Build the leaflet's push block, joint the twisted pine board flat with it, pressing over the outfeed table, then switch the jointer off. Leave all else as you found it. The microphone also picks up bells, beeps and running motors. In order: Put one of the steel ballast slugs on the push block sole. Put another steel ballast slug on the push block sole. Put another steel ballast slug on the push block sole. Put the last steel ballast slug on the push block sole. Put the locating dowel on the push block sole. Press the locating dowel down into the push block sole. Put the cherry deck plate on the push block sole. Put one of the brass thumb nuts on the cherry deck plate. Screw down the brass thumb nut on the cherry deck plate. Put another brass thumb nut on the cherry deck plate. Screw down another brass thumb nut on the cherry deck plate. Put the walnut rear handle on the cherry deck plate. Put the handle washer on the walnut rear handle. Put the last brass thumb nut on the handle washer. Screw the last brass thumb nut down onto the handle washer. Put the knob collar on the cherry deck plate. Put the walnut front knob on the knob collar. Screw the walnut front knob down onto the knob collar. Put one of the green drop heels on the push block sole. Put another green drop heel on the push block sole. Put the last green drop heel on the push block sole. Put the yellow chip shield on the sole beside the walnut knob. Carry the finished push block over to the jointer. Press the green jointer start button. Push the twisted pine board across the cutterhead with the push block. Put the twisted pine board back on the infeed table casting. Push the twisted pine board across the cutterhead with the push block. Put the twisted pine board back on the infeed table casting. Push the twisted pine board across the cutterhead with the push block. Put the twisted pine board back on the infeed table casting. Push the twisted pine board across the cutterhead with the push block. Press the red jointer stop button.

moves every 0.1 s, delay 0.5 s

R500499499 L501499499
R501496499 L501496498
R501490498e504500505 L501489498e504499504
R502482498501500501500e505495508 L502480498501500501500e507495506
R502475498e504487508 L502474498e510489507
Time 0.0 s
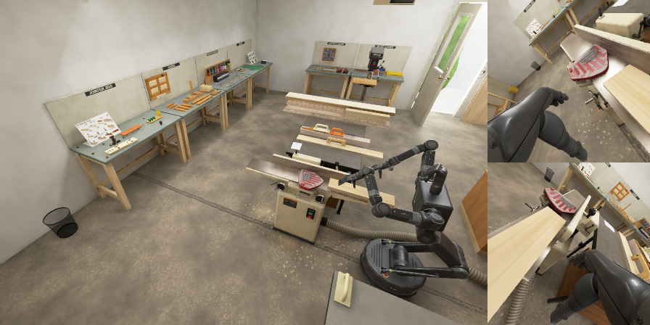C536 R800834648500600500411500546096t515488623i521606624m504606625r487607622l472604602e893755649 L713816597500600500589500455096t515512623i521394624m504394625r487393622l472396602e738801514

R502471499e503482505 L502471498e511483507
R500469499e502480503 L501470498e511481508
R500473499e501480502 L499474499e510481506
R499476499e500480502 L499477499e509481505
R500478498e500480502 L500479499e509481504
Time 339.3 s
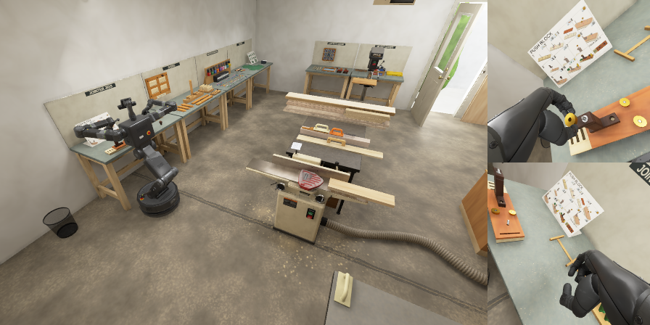C536 R182803917500600499400500497006t518532606i518562608m506543574r490540566l478539559e280760899 L119806808500600500589500454019t516471624i524438625m507436625r490457556l478459551e099754729

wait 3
L500501501
L501502504
L501503505
L501503504
L501503504
L501502504
L500503504
L500504503
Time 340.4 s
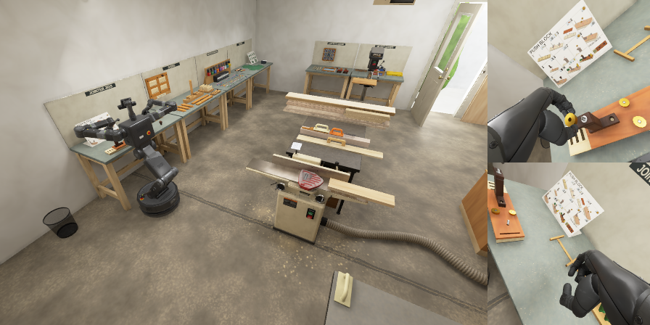C536 R182803917500600499400500497006t518532606i518562608m506543574r490540566l478539559e280760899 L119807809500600500589500454019t516471624i524438625m507436625r490457556l478459551e099754730

L500505502
L500504500
L500504499
L500503499
L499503499
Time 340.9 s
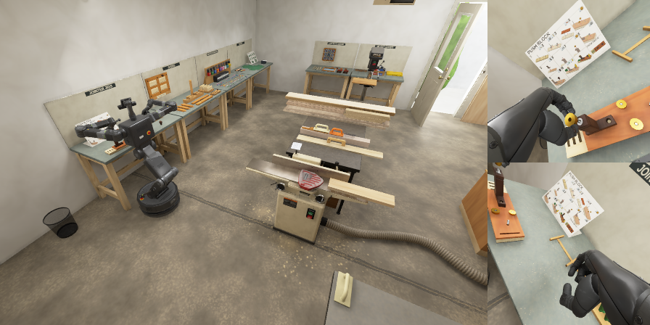C536 R182803917500600499400500497006t518532606i518562608m506543574r490540566l478539559e280760899 L120809811500600500589500454019t516471624i524438625m507436625r490457556l478459551e098755733

L499503499
L499504499
L500504499
L500503499
L499502499t500485496
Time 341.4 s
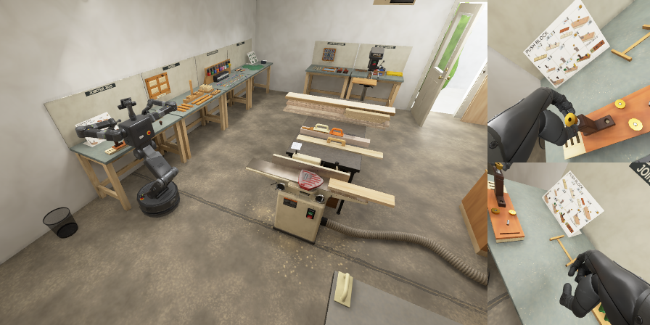C536 R182803917500600499400500497006t518532606i518562608m506543574r490540566l478539559e280760899 L120811812500600500589500454019t516471624i524438625m507436625r490457556l478459551e098757734

L499500499
hold
hold
L499500499500521500500t501483495i498509497m499509497e501499477
L499501499500543500500t501480494i498510497m499510496
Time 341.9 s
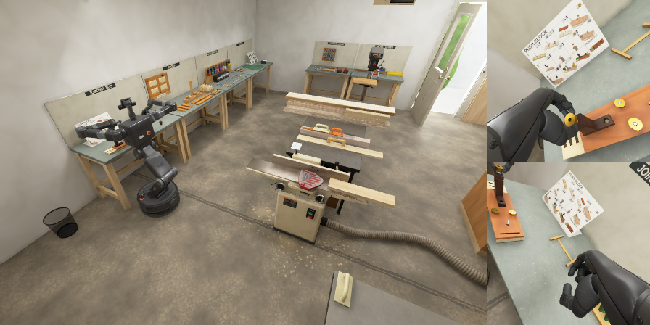C536 R182803917500600499400500497006t518532606i518562608m506543574r490540566l478539559e280760899 L120813812500600500589500454019t516471624i524438625m507436625r490457556l478459551e098758734

L499500498500554500500
Re500500500 L499500498501553500500t501479493e508501456
L499500499501549500500
L499500499501545500500
L498500499501542499500
L498500499500542499500
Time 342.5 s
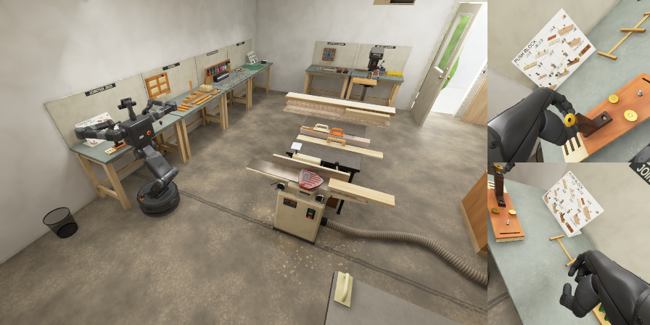C536 R182803917500600499400500497006t518532606i518562608m506543574r490540566l478539559e279760899 L120813812500600500580500439019t515471624i523438625m506437625r490457556l478459551e098758726

L498500500500542500500e496521507
L498500500500544500500t499481494
L498500500500548499500
L498500500500552499500
L499500500500555499500
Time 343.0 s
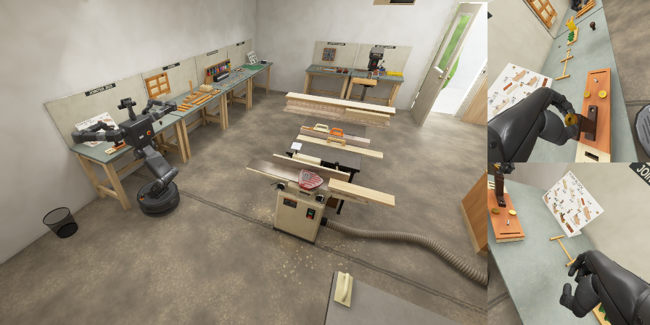C536 R182803917500600499400500497006t518532606i518562608m506543574r490540566l478539559e280760899 L120813812500600500500500400018t516471624i523438625m506437625r490457556l478459551e101760712

L499500500500556500500t499489497i499506498m500505498
L499500500500556500500t500499500i500501500m500501500
L499500500500537500500t500501500i500499500m500499500
L499500500500495500500t500501500i500499500m500499500e500498497
L499500499499459500500t499501500i500498500m500498500e501495464
